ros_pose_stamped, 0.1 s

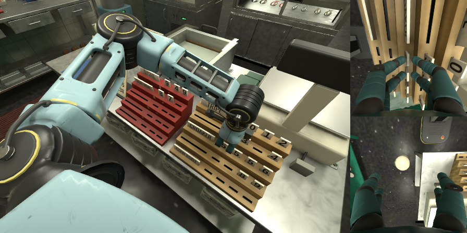R 375 -426 340, 0 0 -100, 0 100 0, 112, tips 19 -66 131, 19 66 131, -19 66 131, -19 -66 131. L 443 82 134, 20 0 -98, 98 1 20, 10, tips 19 13 131, 19 -13 131, -19 -13 131, -19 12 131. Base. Head 39 50. Camera 113 47 600, 50 40 -77, 63 -78 0
right_pose: {position: {x: 0.3754, y: -0.4259, z: 0.3397}, orientation: {x: 0.000, y: -1.000, z: -0.001, w: 0.001}}
right_gripper: {position: 0.1117}
right_thumb: {thumb_x: 0.0186, thumb_y: -0.0658, thumb_z: 0.1312}
right_index: {index_x: 0.0186, index_y: 0.0657, index_z: 0.1312}
right_middle: {middle_x: -0.0186, middle_y: 0.0657, middle_z: 0.1312}
right_ring: {ring_x: -0.0186, ring_y: -0.0657, ring_z: 0.1312}
left_pose: {position: {x: 0.4426, y: 0.0823, z: 0.1339}, orientation: {x: 0.700, y: 0.707, z: 0.071, w: 0.071}}
left_gripper: {position: 0.0103}
left_thumb: {thumb_x: 0.0186, thumb_y: 0.0133, thumb_z: 0.1313}
left_index: {index_x: 0.0186, index_y: -0.0132, index_z: 0.1310}
left_middle: {middle_x: -0.0186, middle_y: -0.0132, middle_z: 0.1312}
left_ring: {ring_x: -0.0186, ring_y: 0.0125, ring_z: 0.1307}
base: {forward: 0.0000, left: 0.0000, turn_left: 0.000}
head: {pan: 0.680, tilt: 0.874}

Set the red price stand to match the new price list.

right_pose: {position: {x: 0.3754, y: -0.4258, z: 0.3396}, orientation: {x: 0.000, y: -1.000, z: -0.001, w: 0.001}}
left_pose: {position: {x: 0.4439, y: 0.0827, z: 0.1194}, orientation: {x: 0.703, y: 0.704, z: 0.075, w: 0.071}}
left_thumb: {thumb_x: 0.0186, thumb_y: 0.0134, thumb_z: 0.1304}
left_index: {index_x: 0.0186, index_y: -0.0132, index_z: 0.1307}
left_middle: {middle_x: -0.0186, middle_y: -0.0134, middle_z: 0.1310}
left_ring: {ring_x: -0.0186, ring_y: 0.0128, ring_z: 0.1308}
base: {forward: 0.0001, left: -0.0002, turn_left: 0.000}
